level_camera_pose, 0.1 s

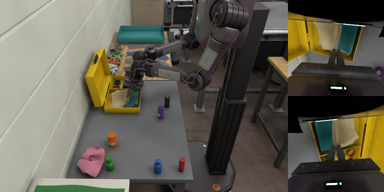R -98 811 1227, -30 95 1, -95 -30 2, 10. L -102 811 1125, -31 95 1, 95 31 -3, 4. Base. Camera 905, -1 59 81, 100 2 0
R475703557470595501405470502010 L474703531469595501595531497004 B500500500

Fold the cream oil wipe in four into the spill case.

R477705557470595501405470502005 L476706531469595501595531497006
